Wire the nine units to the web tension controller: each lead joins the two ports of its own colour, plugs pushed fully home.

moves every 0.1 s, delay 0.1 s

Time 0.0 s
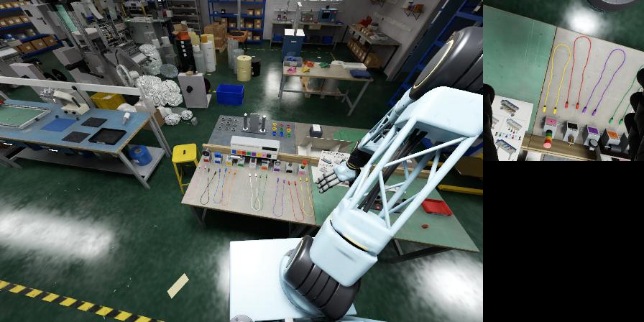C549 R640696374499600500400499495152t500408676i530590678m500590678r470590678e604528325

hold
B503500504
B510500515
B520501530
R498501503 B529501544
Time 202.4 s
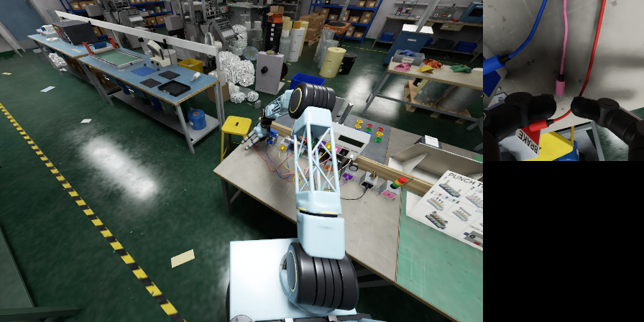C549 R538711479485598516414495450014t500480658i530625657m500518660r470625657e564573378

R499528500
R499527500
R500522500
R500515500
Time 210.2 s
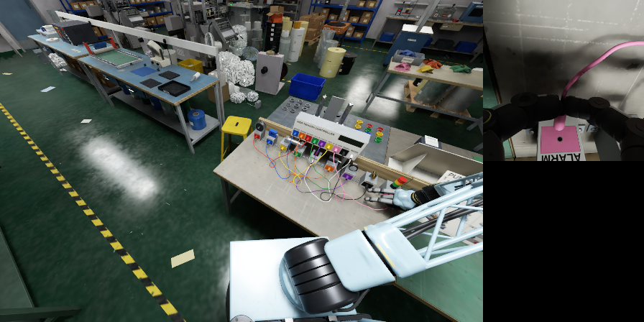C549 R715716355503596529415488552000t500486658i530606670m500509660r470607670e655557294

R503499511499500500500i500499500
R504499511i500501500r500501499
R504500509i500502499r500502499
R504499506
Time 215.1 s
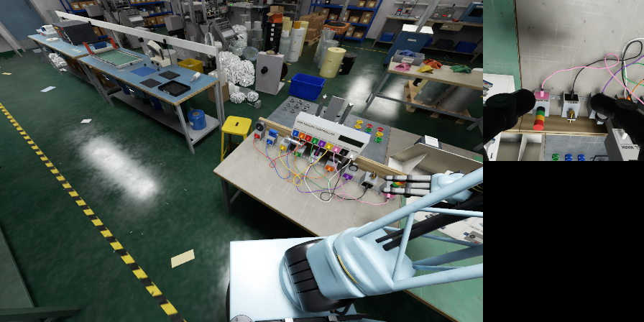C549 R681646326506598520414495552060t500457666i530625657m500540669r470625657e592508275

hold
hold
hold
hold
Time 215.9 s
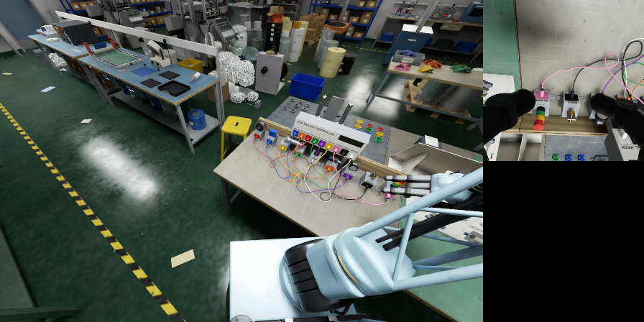C549 R681646326506598520414495552060t500457666i530625657m500540669r470625657e592508275

done
